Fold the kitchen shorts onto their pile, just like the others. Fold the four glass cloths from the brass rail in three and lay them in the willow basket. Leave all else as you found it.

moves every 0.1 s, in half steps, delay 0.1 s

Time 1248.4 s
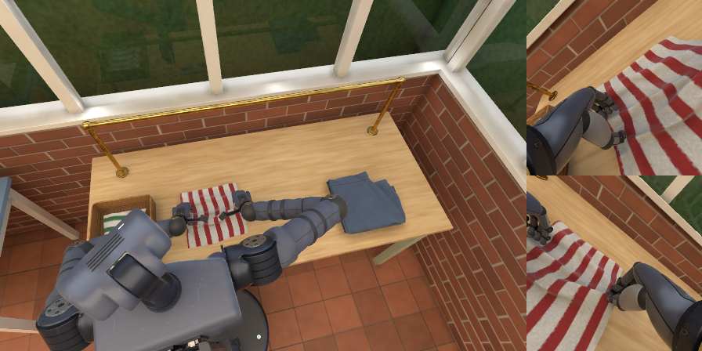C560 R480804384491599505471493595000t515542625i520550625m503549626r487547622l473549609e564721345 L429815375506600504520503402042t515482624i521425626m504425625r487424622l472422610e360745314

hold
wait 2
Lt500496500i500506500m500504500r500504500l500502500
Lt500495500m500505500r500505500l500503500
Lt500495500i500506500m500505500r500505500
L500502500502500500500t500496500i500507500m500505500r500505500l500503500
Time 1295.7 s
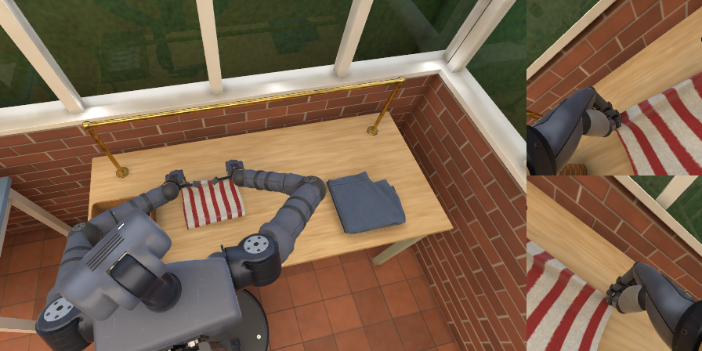C560 R472800421490599509475489596000t515538625i521551626m504550625r488547622l473549609e549719361 L420800409505599512519511403000t514459624i521451625m504450626r487453622l472451609e364734325

R506448481506502503500e525476491 L506448483508500501500
R506436481508500503500 L506434481510500501500
R504428483508500503500 L506428481510500501500e472476499
R505426487508500503500 L504426485510500501500e476472503
R503424492511500505500 L505426489510500501500e480474502
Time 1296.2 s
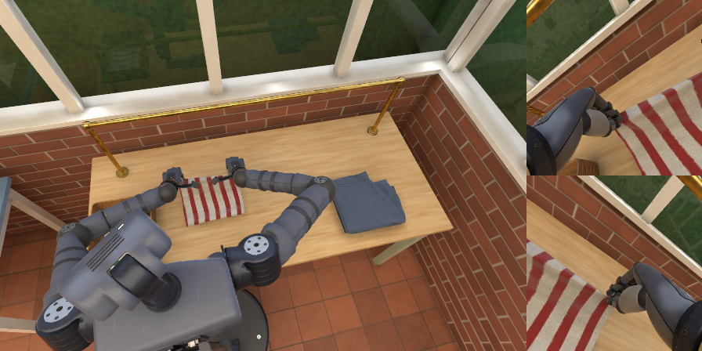C560 R473782417487598517476480595000t515538625i521551626m504550625r488547622l473549609e556712357 L421782405504598522519521404000t514458624i521451625m504450626r487453622l472451609e357729325

R503424496511500505500 L503426494510500501500e484476504
R502424498510500503500 L504424498510500501500e489474507
R500424500512498503500 L504424500512500503500e493474509
R502424504513500505500 L502424502512498503500e493472509
R503424506513500505500 L502424504512498503500e495472511
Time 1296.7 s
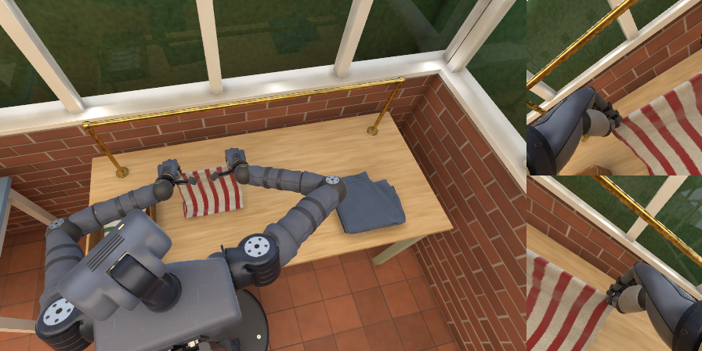C560 R473763417484595527476470592000t515538625i521551626m504550625r488547622l473549609e562706354 L422764404503595531519530407000t513457624i521452625m504449626r487453622l472451609e354722326

R501422508513500505500 L503424506512500503500e495474509
R501424510512500503500m501493497 L501424506512500503500e497470510
R499426510510500503500 L499424508512498503500e497468510
R495426513510500503500 L497426512510498503500m500508496e497468510
R496428519510500503500 L498428516510500501500e499468510
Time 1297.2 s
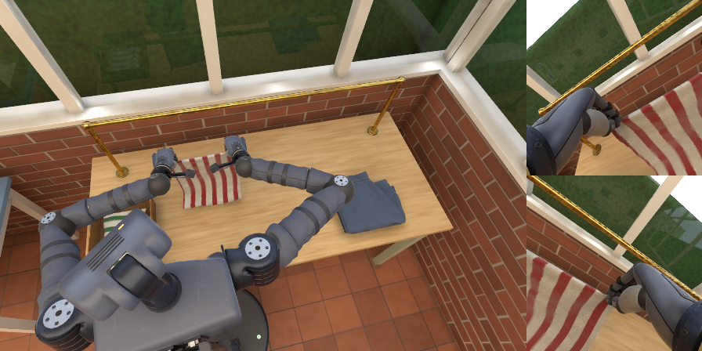C560 R473741420481590538478458588000t515538625i521551626m504550626r488547622l473549609e564700352 L422741407500590543520542411000t513457624i521452625m504449626r487453622l472451609e353714329

R495428525508500503500 L495428523508500501500e499466510
R493430529508500503500 L493430527508498503500e503466512
R491430529510500503500 L494430531510498503500e505466511
R493432529510502503500 L494432531510500501500e505468509
R495438529508502503500 L493438529510500501500e503468508
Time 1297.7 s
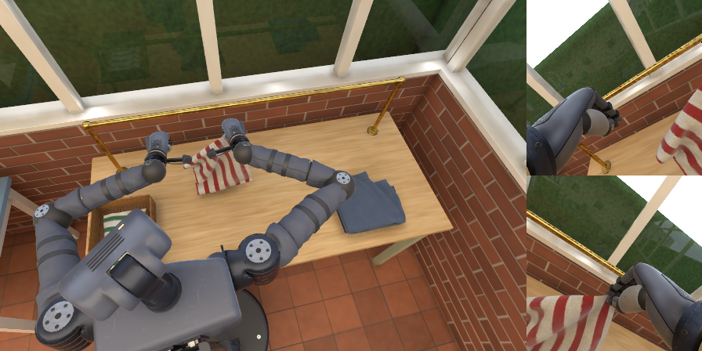C560 R472722428479586546480450584000t515538625i521551626m504550626r488547622l473549609e563696355 L420722415499586550520550415000t512455623i521452625m503451626r487453622l472451609e354705332

R493446525508500503500 L493448525508498501500t503501500i500499500m501500499r500497500l500497500e505476507
R494460519506500501500 L496460519506500501500l500496500
R497472512504502502500 L498472514504500502500t503496499i499503499m501501499r500497500
R499484506 L499484506t503488496i499508497m501504498
Lt503495499i499504498m501502499
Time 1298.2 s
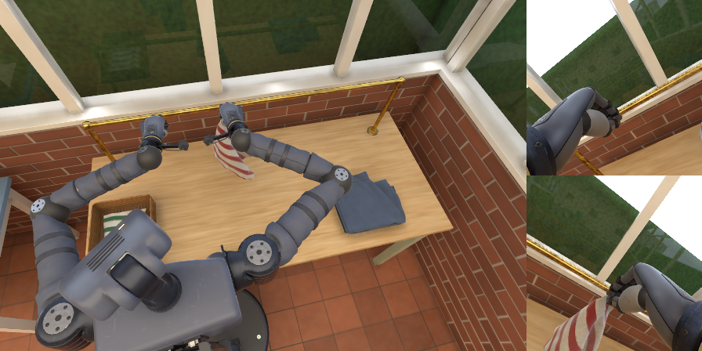C560 R471712432478584550481446582000t515538625i521551626m504550626r488547622l473549609e561694357 L419712420497584554519554418000t513456623i521449626m503450626r487450622l472447609e356701334

Lt502500500i500501499m500501499
R500500500
Li500502499
Lt502499499
hold
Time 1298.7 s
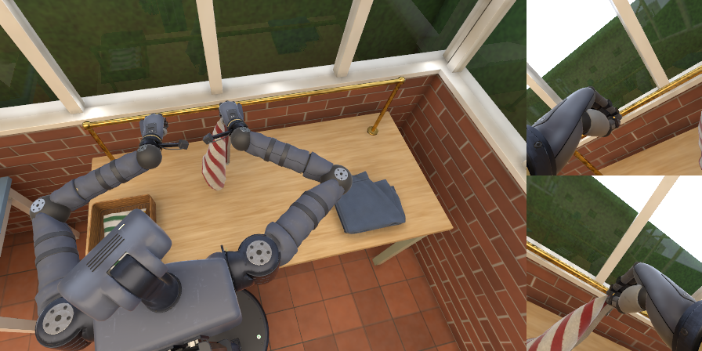C560 R471712433478584550481446582000t515538625i521551626m504550626r488547622l473549609e561694357 L419712419497584555520554418000t513456623i521448625m503449625r487449622l472447609e355701334

L500500500t501499499
Li500502500
hold
hold
hold
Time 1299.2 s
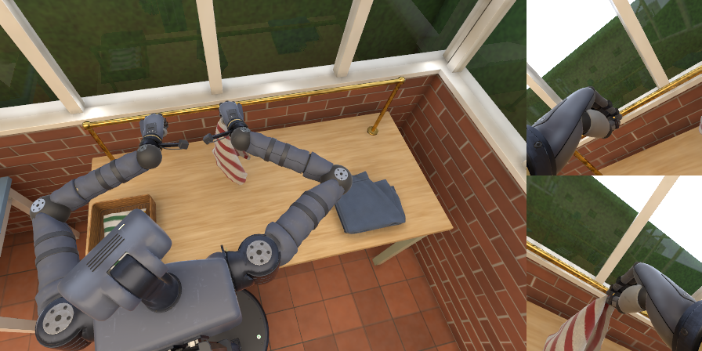C560 R471712433478584550481446582000t515538625i521551626m504550626r488547622l473549609e561694357 L419712420497584555520554418000t513457623i522449626m503449625r487449622l472447609e356701334

hold
hold
hold
hold
hold
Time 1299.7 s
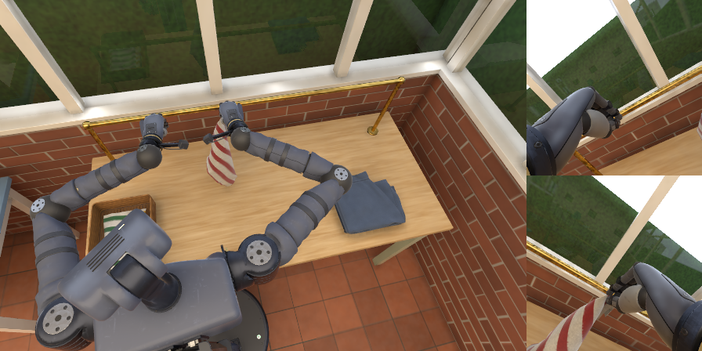C560 R471712433478584550481446582000t515538625i521551626m504550626r488547622l473549609e561694357 L419712420497584555520554418000t513457623i522449626m503449625r487449622l472447609e356701334

hold
hold
hold
hold
hold
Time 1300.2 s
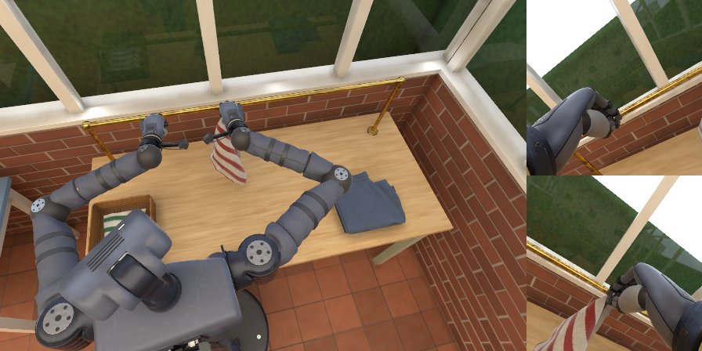C560 R471712433478584550481446582000t515538625i521551626m504550626r488547622l473549609e561694357 L419712420497584555520554418000t513457623i522449626m503449625r487449622l472447609e356701334

Li500501499
hold
hold
hold
hold
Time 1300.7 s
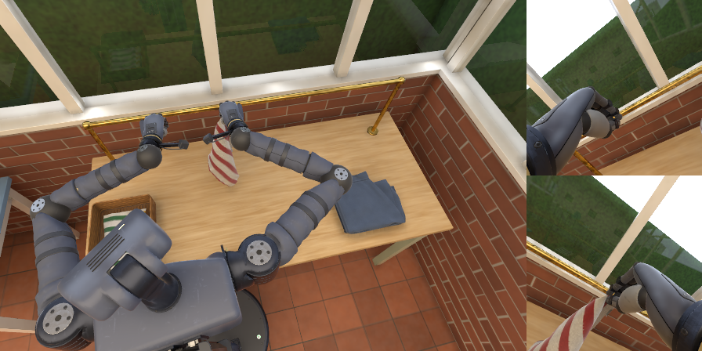C560 R471712433478584550481446582000t515538625i521551626m504550626r488547622l473549609e561694357 L419712420497584555520554418000t513456623i522449625m503449625r487449622l472447609e356701334

hold
hold
hold
hold
hold
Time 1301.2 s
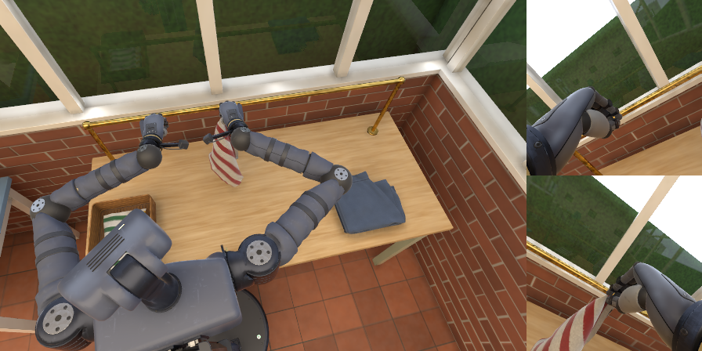C560 R471712433478584550481446582000t515538625i521551626m504550626r488547622l473549609e561694357 L419712420497584555520554418000t513456623i522449625m503449625r487449622l472447609e356701334

hold
hold
hold
hold
hold
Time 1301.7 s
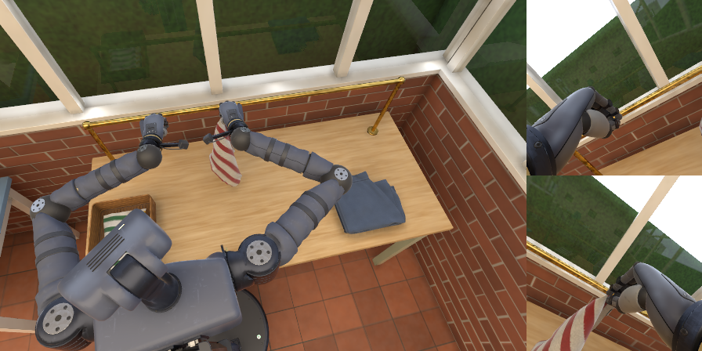C560 R471712433478584550481446582000t515538625i521551626m504550626r488547622l473549609e561694357 L419712420497584555520554418000t513456623i522449625m503449625r487449622l472447609e356701334

hold
hold
hold
hold
hold
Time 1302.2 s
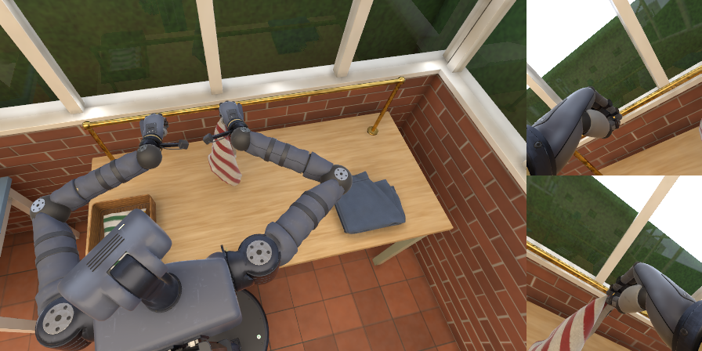C560 R471712433478584550481446582000t515538625i521551626m504550626r488547622l473549609e561694357 L419712420497584555520554418000t513456623i522449625m503449625r487449622l472447609e356701334

hold
hold
hold
hold
hold
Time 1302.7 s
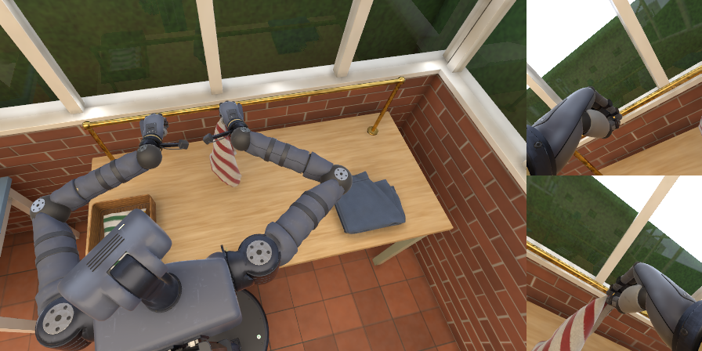C560 R471712433478584550481446582000t515538625i521551626m504550626r488547622l473549609e561694357 L419712420497584555520554418000t513456623i522449625m503449625r487449622l472447609e356701334

hold
Lt501499500
hold
hold
hold
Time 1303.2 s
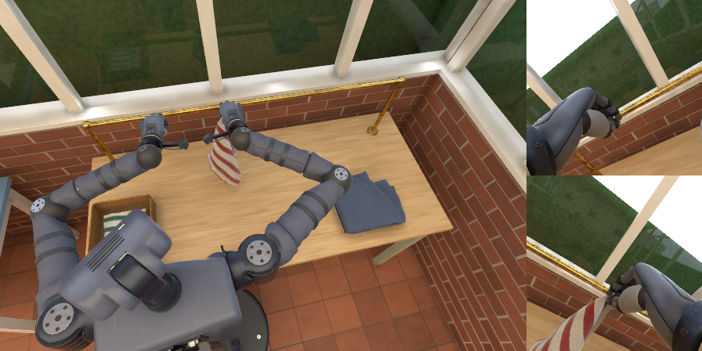C560 R471712433478584550481446582000t515538625i521551626m504550626r488547622l473549609e561694357 L419712420497584555520554418000t513457623i522449625m503449625r487449622l472447609e356701334

hold
hold
hold
hold
hold
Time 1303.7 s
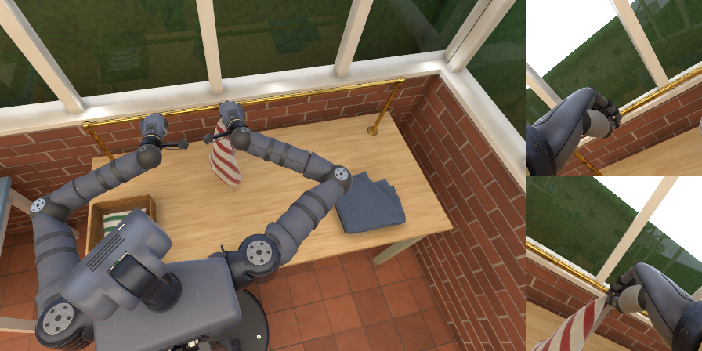C560 R471712433478584550481446582000t515538625i521551626m504550626r488547622l473549609e561694357 L419712420497584555520554418000t513456623i522449625m503449625r487449622l472447609e356701334

hold
hold
hold
hold
hold
R500500498500498500500
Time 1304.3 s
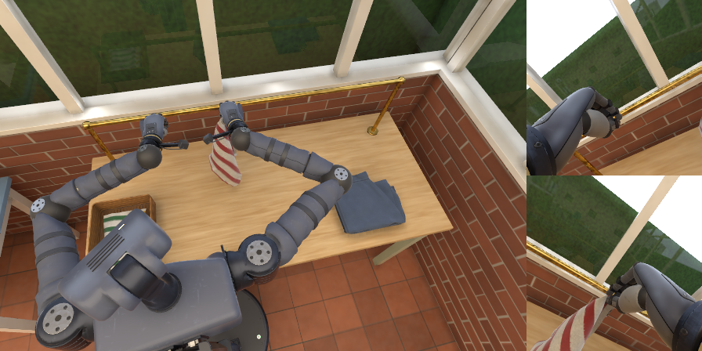C560 R471712433478584550481446582000t515538625i521551626m504550626r488547622l473549609e561694357 L419712420497584555520554418000t513456623i522449625m503449625r487449622l472447609e356701334

R500498496500496500500 L500502498500502498500t501503500i500498501m500498500r500497500l500497501
R499498494500494500500 L498504496500502496500t500515501i502486502m500488501r500488501l498489502
R499496490500490498500 L497508492497504494500t500528501i501477501m500477501r500478501l499480501
R500496486500486498500 L497510490497506492500t500527501i500475500m501476501r500476500l500480500
R502494482502482498500 L497512488497508492500i499483499m501485499r500486499l502483498
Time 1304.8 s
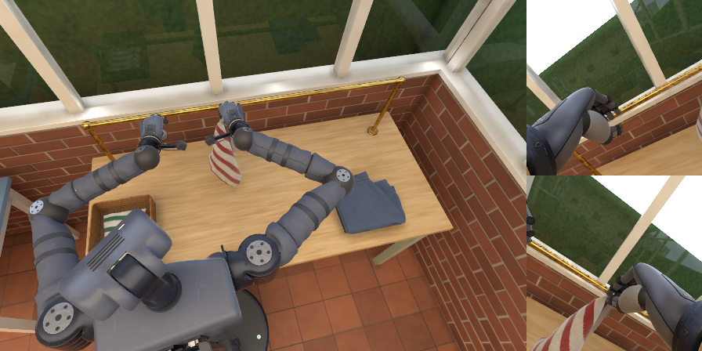C560 R471712430474584548473446580000t515538625i521551626m504550626r488547622l473549609e563694355 L419714418503585553519552417042t514483624i523424627m504426626r487426622l471426611e353703332

R500492480502480498500 L497514488495508491500t501507500i499492499m501491499r500491499
R499492478500478498500 L496516486495510491500i499498499m500496499l501494499
R499494478500478498500 L494516487495510491500
R500494480500480498500 L495516489495508489500
R500494480500480498500 L497516488495508489500t501499500
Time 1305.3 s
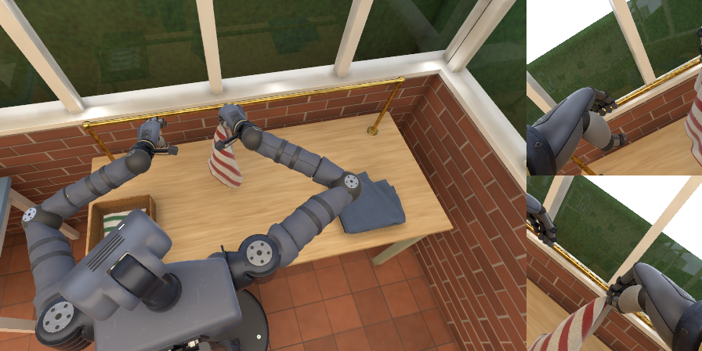C560 R470710424467584543457447573000t515538625i521551626m504549626r488547622l473549609e567693349 L419719415515586548517546413051t514487624i522420626m504421625r487420622l472418609e348706328

R500492480500480498500 L497516488495510491500
R500492480500478498500 L496516486495510491500
R500494480500478498500 L496516486495508489500e480504482
R500494480500480496500 L497516488495508489500e482506482
R500494480500480496500 L495516489497508490500
